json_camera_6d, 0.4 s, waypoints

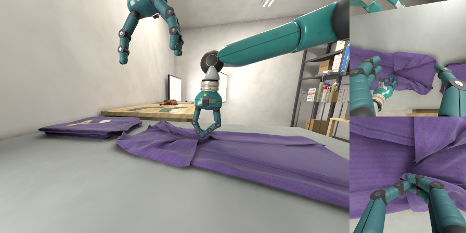R 107 60 416, -5 98 19, -95 -11 29, 0, tips 0 -2 140, 12 4 143, -12 5 144. L -59 -139 250, 1 100 3, -93 0 37, 115, tips 0 67 145, 12 -65 146, -12 -65 147. Base. Head -28 10. Camera 166, 0 -98 -17
{"right": {"position": [0.107, 0.060, 0.416], "rotation": [-0.304, 0.164, -0.938, -0.951, -0.106, 0.290], "gripper": 0.000, "thumb": [0.000, -0.002, 0.140], "index": [0.012, 0.004, 0.143], "middle": [-0.012, 0.005, 0.144]}, "left": {"position": [-0.059, -0.139, 0.250], "rotation": [-0.368, 0.026, -0.929, -0.930, -0.003, 0.368], "gripper": 0.115, "thumb": [0.000, 0.067, 0.145], "index": [0.012, -0.065, 0.146], "middle": [-0.012, -0.065, 0.147]}, "base": [0.000, 0.000, 0.000], "head": [-0.489, 0.176]}

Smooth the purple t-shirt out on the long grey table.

{"right": {"position": [0.105, 0.050, 0.411], "rotation": [-0.304, 0.164, -0.938, -0.951, -0.105, 0.290], "gripper": 0.000, "thumb": [0.000, 0.018, 0.127], "index": [0.012, -0.013, 0.134], "middle": [-0.012, -0.014, 0.133]}, "left": {"position": [-0.059, -0.138, 0.250], "rotation": [-0.368, 0.026, -0.929, -0.930, -0.003, 0.368], "gripper": 0.115, "thumb": [0.000, 0.067, 0.145], "index": [0.012, -0.065, 0.146], "middle": [-0.012, -0.065, 0.147]}, "base": [0.000, 0.000, 0.000], "head": [-0.487, 0.176]}
